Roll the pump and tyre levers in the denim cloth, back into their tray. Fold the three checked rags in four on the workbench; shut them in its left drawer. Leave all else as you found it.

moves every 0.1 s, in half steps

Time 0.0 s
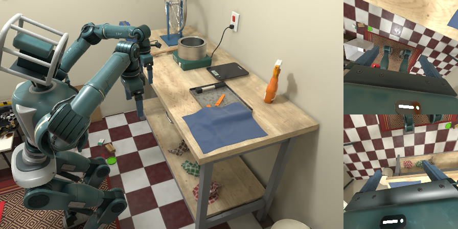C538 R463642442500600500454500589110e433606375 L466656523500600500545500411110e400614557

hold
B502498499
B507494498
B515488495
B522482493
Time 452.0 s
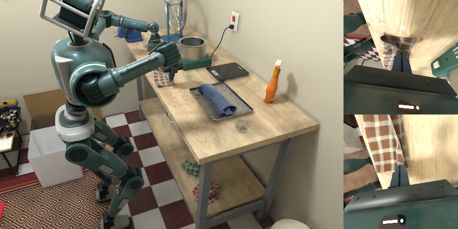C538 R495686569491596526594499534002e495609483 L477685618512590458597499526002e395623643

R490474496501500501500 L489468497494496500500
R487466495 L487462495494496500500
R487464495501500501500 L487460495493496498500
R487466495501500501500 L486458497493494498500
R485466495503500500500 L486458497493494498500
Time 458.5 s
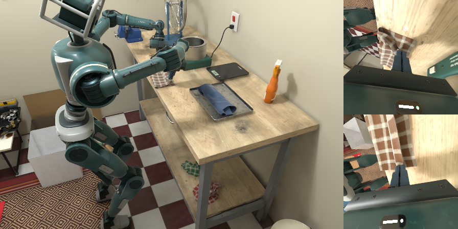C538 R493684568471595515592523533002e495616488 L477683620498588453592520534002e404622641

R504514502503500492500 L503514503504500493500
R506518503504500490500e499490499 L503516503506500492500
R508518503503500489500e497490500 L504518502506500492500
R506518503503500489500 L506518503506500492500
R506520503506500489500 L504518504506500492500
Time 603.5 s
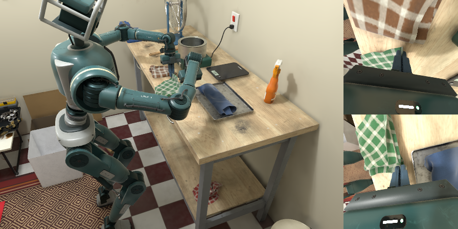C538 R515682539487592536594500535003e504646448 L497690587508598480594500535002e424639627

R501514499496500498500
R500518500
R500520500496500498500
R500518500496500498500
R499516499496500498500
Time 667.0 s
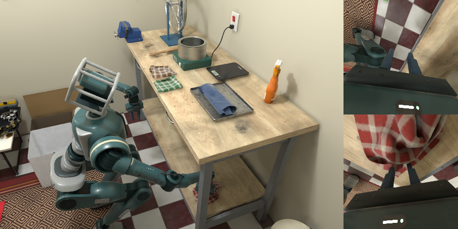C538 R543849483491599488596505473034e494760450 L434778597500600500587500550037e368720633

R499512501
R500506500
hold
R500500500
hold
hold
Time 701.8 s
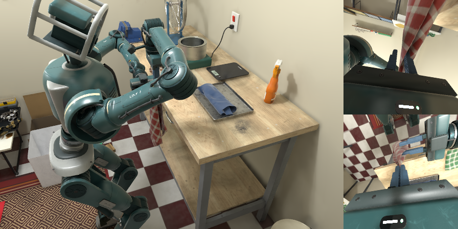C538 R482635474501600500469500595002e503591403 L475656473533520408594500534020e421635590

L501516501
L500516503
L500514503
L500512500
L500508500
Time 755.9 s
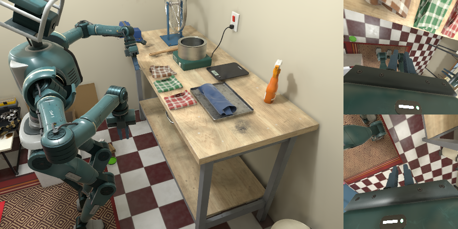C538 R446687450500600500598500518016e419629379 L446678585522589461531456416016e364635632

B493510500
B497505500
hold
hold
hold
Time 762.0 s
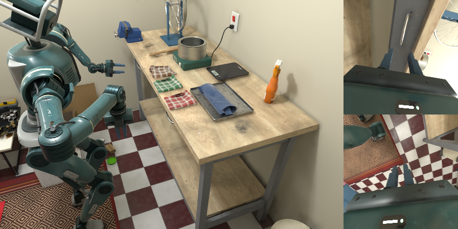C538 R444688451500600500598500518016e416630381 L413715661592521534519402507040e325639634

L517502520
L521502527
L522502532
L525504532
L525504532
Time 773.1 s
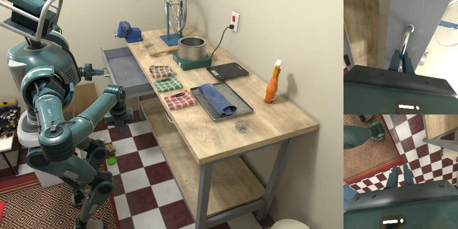C538 R444688452500600500598500518016e416630381 L375721658592521534520402507011e316635631

L475492494
L476492495
L482492495
L487492498
L492492500
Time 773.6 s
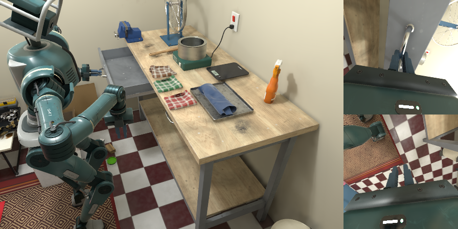C538 R444688452500600500598500518016e416630381 L371721657592522534520402507011e315634631

hold
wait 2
L492492500
L487492498
L483492497
L479492495
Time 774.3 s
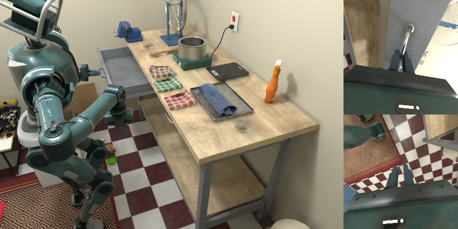C538 R444688452500600500598500518016e416630381 L369721656592522534520402507011e315634631

L475492494
L475492494
L480492497
L487492498
L492492500
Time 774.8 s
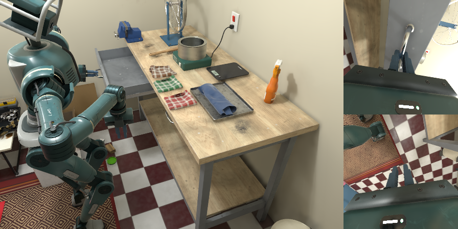C538 R444688452500600500598500518016e416630381 L365721655592521534520402507011e314634631

hold
hold
hold
L494492503499500499525
hold
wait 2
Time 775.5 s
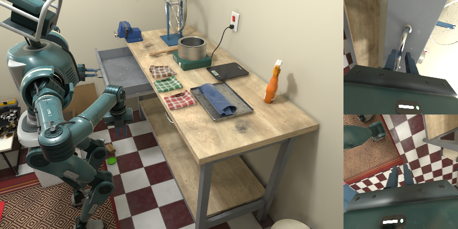C538 R444688451500600500598500518016e416629381 L364720655592521534520402507030e314633630

hold
hold
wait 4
L497500497
L492498494
L482496493
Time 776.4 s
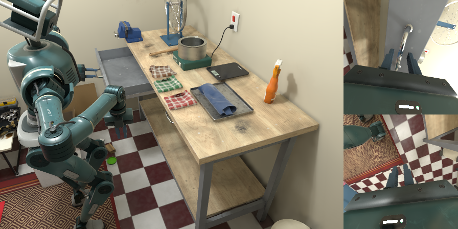C538 R444688451500600500598500518016e416630381 L364720654592521534520402507036e314633630

L476494490
Re500502500 L473490487e500492500
L473486487
L476472487498500504500
L485456487498500504500
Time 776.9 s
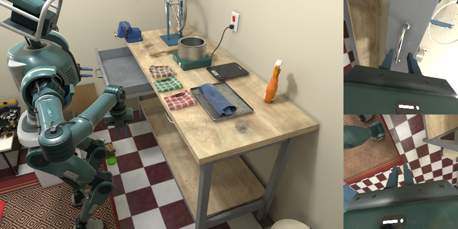C538 R444688452500600500598500518016e416630381 L357716651591523534521403508036e312629630

L495444489498500507500
L502438490497500508500
L504436490497500508500
L506438492496502507500
L514438492497502506500
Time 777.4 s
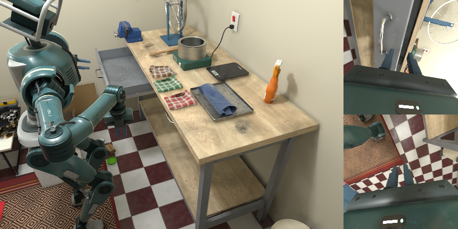C538 R444688451500600500598500518016e416630381 L357699648589530533528405511036e304608622

L524442491498500507500
L531446489498500507500
L537448489497500506500
L540450489497500506500
L538450488497502506500
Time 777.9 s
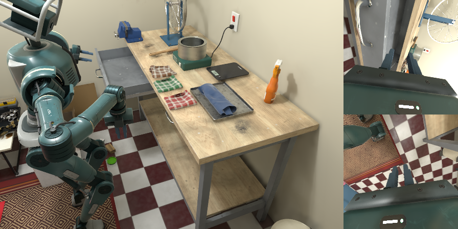C538 R444688451500600500598500518016e417630381 L365684645587537533534407513036e303592612

L536454491497502506500
L533458491497500506500
L523470492498500504500
L513482496
L507492499
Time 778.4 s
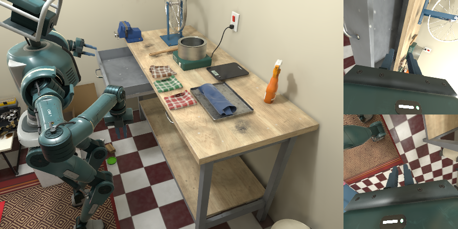C538 R444688451500600500598500518016e416630381 L373675643586541531538409514036e305583606

hold
hold
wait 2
L503504500
L508510500500502503500e491512505
L517518500e484522510
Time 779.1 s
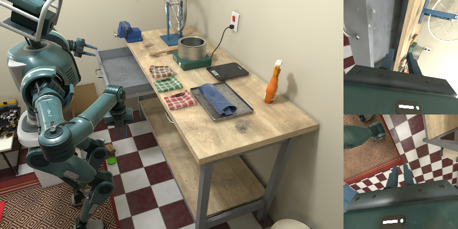C538 R444688451500600500598500518016e416630381 L374675643586541531539409514036e304584606

L526524498500504503500e480532514
L533528496498508504500e480540517
L543530492500510506500e478548521
L553532488500510506500e480556525
L564530486500514506500e487564529
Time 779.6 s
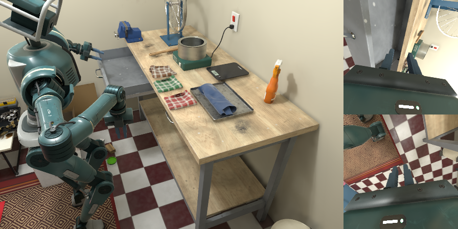C538 R444687451500600500598500518016e416630381 L385683641586545524544411511036e298596612

L575526480501520507500e491568531
L584518472503524509500e499574534
L591510465505526509500e511574537
L596504458508532511500e523576539
L591502454512538516500e535570539
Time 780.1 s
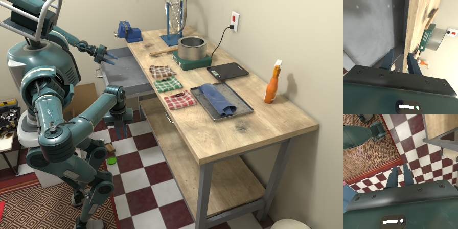C538 R444688451500600500598500518016e416630381 L409688633585552505552415496036e300617622

L579500455519540520500e547558538
L570496455524542522500e553550535
L563488459528540520500e559544532
L557480462531540520500
L549474470532538522500
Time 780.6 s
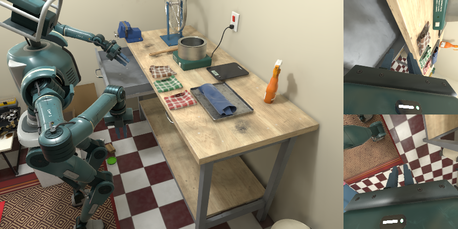C538 R444688451500600500598500518016e416630381 L427686622574566490558429460036e315630631

L540470475532536522500
L533464479534534520500
L526458484534532518500e565502515
L523454489534528518500e562492513
L517454492531524518500e561488511
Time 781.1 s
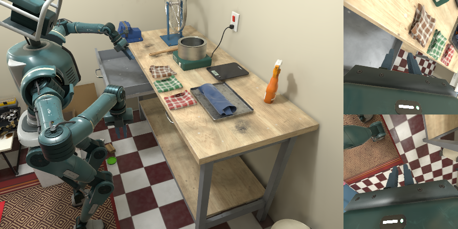C538 R444687451500600500598500518016e417629381 L437674616555583493548463420036e334633635

L511458495527520516500
L509456497524518513500
L506460497522514512500
L503466497520512509500
L503472497514510506500
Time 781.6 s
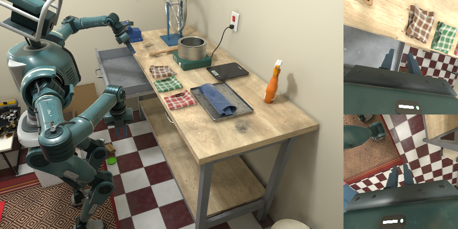C538 R444688451500600500598500518016e416630381 L439663615544590505537488408036e346630636

L501480499510506504500
L500490500506502503500
L500496500
hold
hold
hold
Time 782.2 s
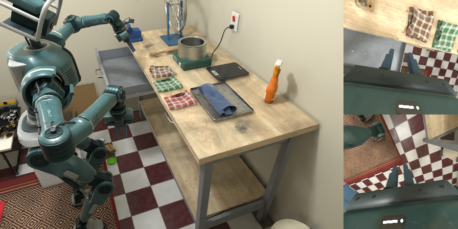C538 R444688451500600500598500518016e416630381 L439660614542590509534493406036e348628636

L508504500500500503512
L517510500498500504500
L531518503497500508500
L547526505495502513500
L556530507493502515500
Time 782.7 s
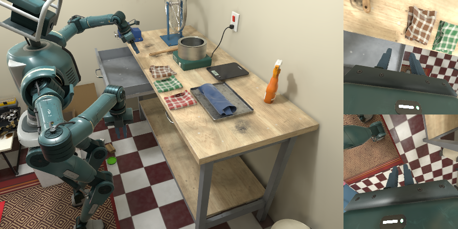C538 R444687451500600500598500518016e416630381 L445663615537593507535493406048e357629635

L562532507493500515500
L562532507494500517500
L562534507494502517500
L565534507494502517500
L563532508495502515500
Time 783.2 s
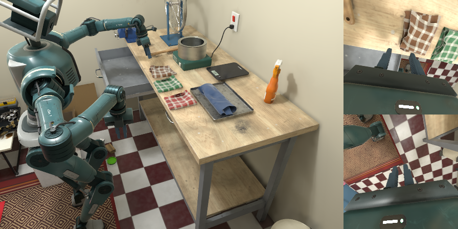C538 R444688451500600500598500518016e416630381 L462672617521598500534492406048e379631627

L558528505494502514500
L549526505495500513500
L538518505497500508500
L523510503498500504500
L510504502
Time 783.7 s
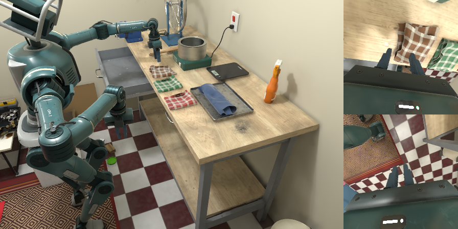C538 R444688451500600500598500518016e416630381 L475679618509599495535492407048e396631615

hold
hold
L501502501500500500504
L504506502
L508514500
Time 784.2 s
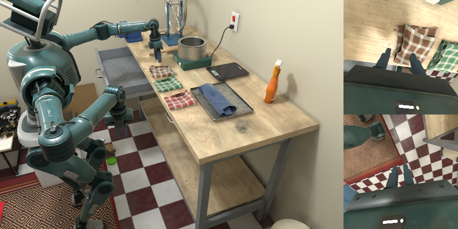C538 R444688451500600500598500518016e416630381 L477680618509599495534492406052e397631615

L510520499
L513524499
L516526499
L513526499501500499500
L510524499
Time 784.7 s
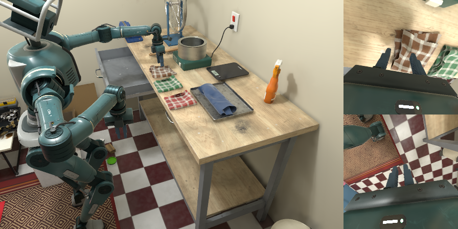C538 R444688451500600500598500518016e416630381 L480687618509599495534492406052e400634611

L504520502
L500516500
L500516500
L501516499
L501514499
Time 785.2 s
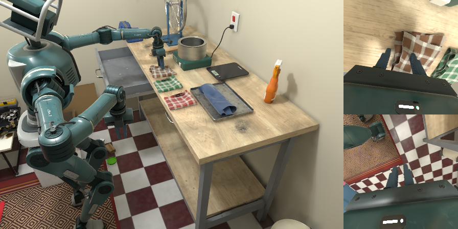C538 R444688451500600500598500518016e416630381 L480691618510599495534492406052e401636610

L500512500
L500508500
L500506500
hold
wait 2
L500502500
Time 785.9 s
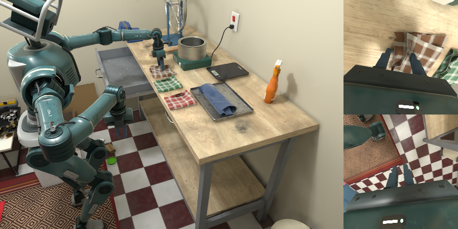C538 R444688451500600500598500518016e416630381 L480693618510599495534492406052e401637610

L500506500
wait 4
L500504500
L500506500
hold
hold
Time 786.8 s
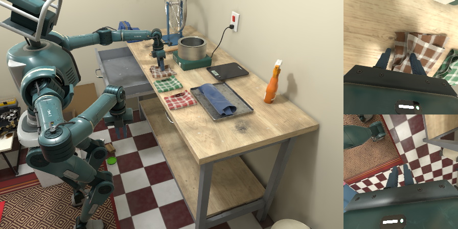C538 R444688451500600500598500518016e416630381 L480693618510599495534492406052e401638610

L500506500500500500495
hold
L501506499499500501495
hold
L500506497500500500495
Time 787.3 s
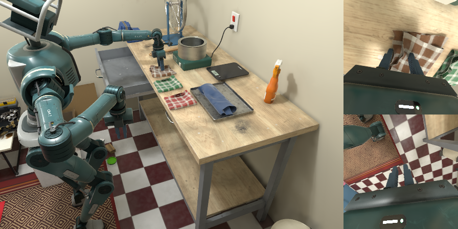C538 R444688451500600500598500518016e416630381 L480694618509599495535492406039e401638609

hold
L499506501500500500495
hold
L500506503500500500495
hold
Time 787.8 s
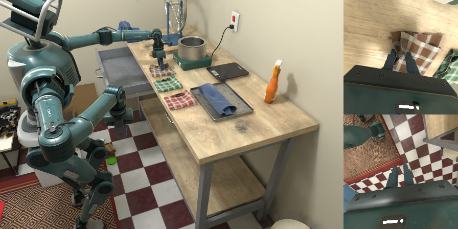C538 R444688451500600500598500518016e416630381 L481694618510599495534492406029e401638610

L498506504500500500495
hold
L498508504501500501495
hold
L500508503501500501495
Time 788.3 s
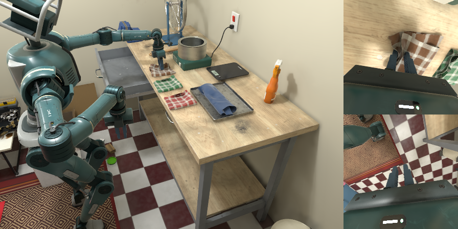C538 R444688451500600500598500518016e416630381 L481693618510599495534491406016e401638610

hold
L497508503501500501495
hold
L499508501501500501497
hold
L499510501500500500497
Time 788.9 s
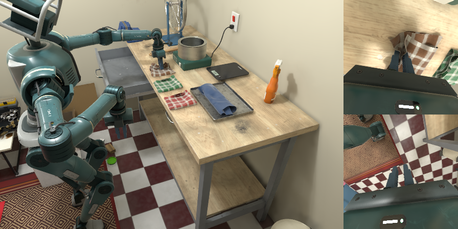C538 R444688451500600500598500518016e416630381 L480693618510599495534492406011e401638610

hold
hold
hold
L499510501501500501497
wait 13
L500506500
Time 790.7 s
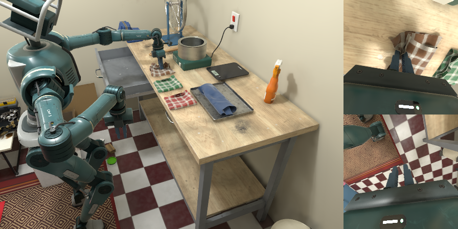C538 R444688451500600500598500518016e416630381 L480693618510599495534492406009e400638610

L500500500
L500490497501500501500
L499480496503500503497
L499472496
L499466496503500500500
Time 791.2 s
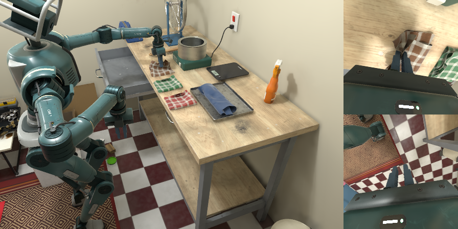C538 R444688451500600500598500518016e416630381 L480688617509600497534494406006e401635610

L497464497503500500500
L493464498501498501500
L486462500501486501500
L480458502503472503500
L473456504503466503500
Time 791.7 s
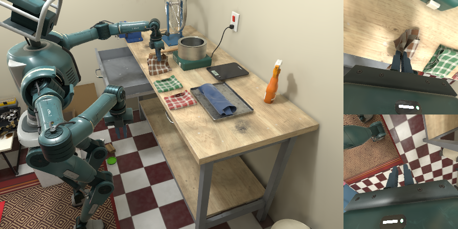C538 R444687451500600500598500518016e416630381 L477678617508600500544496410005e398630613

L469456505503466503500
L463462505501464504500
L460470505501464504500
L459478506500464503500
L459484506499464501500
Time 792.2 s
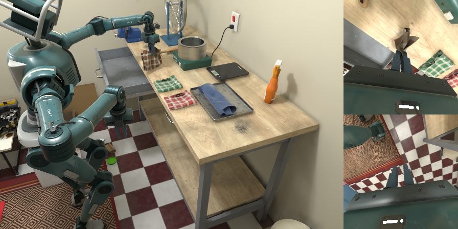C538 R444688451500600500598500518016e416630381 L467669618505600504572499431005e390626620

L456492506499464501500
L453496506499464501500
L452498508497464500500
L452500508497464500500
L450500506497464503500
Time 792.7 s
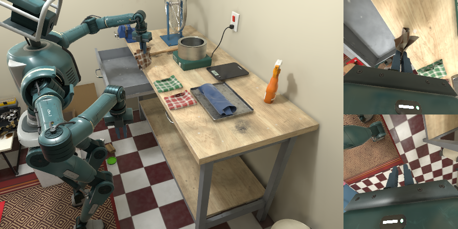C538 R444688451500600500598500518016e416630381 L453667620503600503593498462005e379627627

L450500506497464503500
L453504506499464501500e454498519
L453508506499464501500
L455510505499466501500
L453518503499466501500
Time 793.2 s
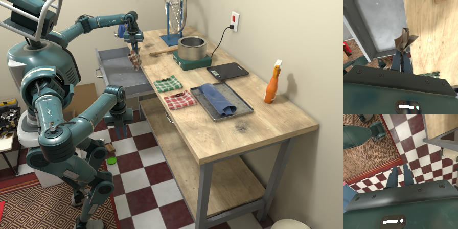C538 R444688451500600500598500518016e416630381 L440669622501600502600499495005e367628632

L453524500497468500500
L455528499497470500500
L459532498499470501500
L462536498499472501500
L465536498499474501500
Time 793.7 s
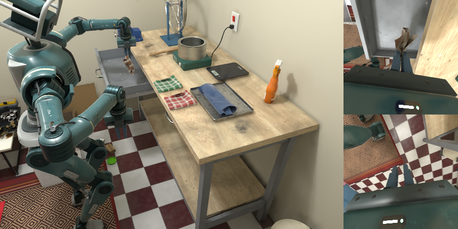C538 R444688451500600500598500518016e416630381 L428678622500600501597500524005e355631635

L468530498499476501500
L477522500499484501500
L486512500500490500500
L494506500
hold
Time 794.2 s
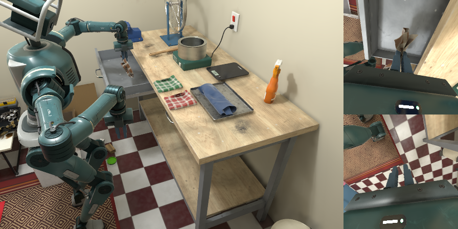C538 R444688451500600500598500518016e416630381 L424682622500600501594500534005e350632636

hold
hold
hold
hold
hold
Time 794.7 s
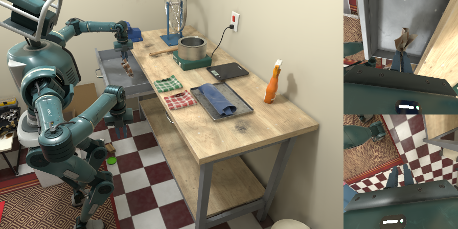C538 R444688451500600500598500518016e416630381 L424682622500600501594500534005e350632636

hold
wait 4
L501504501
L504510504
L508520509
L512528513
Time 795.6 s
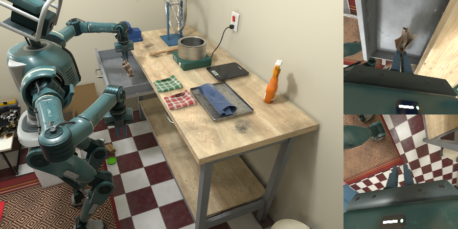C538 R444688451500600500598500518016e416630381 L425685623500600501594500534005e351633636

L515534516
L515536516
L515538516499500499500
L514538514
L511536512
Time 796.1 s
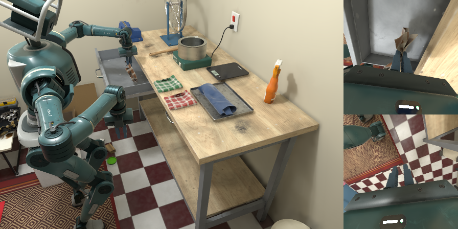C538 R444688451500600500598500518016e416630381 L429695627500600500594500534005e354636635

L510530507
L506528506
L504526504
L503526503500498500500
L501526501
